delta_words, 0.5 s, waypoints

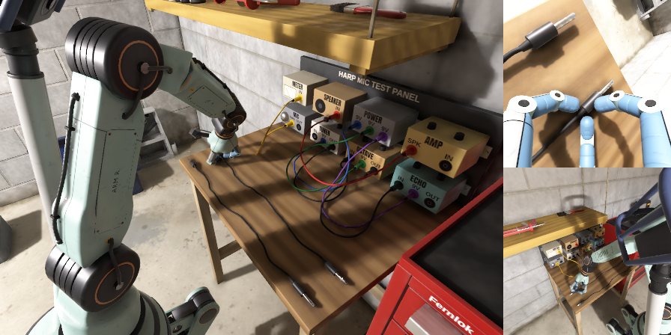R -140 526 782, -25 86 44, 56 -25 79, 22, tips 0 -19 133, 16 9 133, -16 9 133. Base. Camera 535, -3 60 80, 100 6 0

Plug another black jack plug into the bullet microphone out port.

R down 3 close 7t500505500i500500500m504497500 B500500500
